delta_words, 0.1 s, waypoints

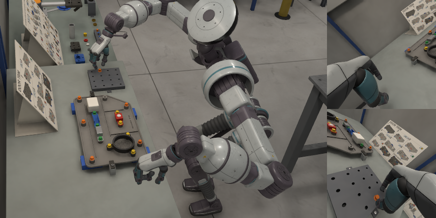R -233 1285 1889, 0 100 0, -73 0 -69, 15, tips 21 34 153, 23 83 155, 9 54 93. L 61 1154 970, -1 100 1, 99 1 12, 29, tips 22 -24 153, 22 -92 155, 9 -54 92. Base. Camera 1348, 6 64 77, 100 -10 0

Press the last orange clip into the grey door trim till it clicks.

R down 14 tipaway 0 close 5t500504500i500494500m499500499 L right 0t500500500i500500499m500500500 B501500500
